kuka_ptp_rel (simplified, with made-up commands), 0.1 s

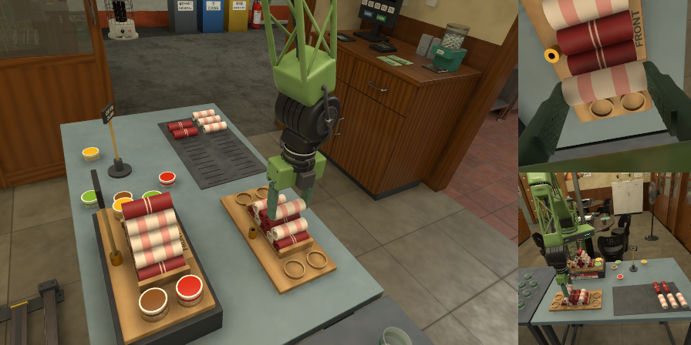R joints 17 46 113 0 20 -78, 765 -210 100, 1 0 -100, 87 -49 0, 77. Torso joints 736. Base. Camera 255 -402 595, 70 38 -60, 53 -84 9

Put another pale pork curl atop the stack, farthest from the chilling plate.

GRIP(75.2)
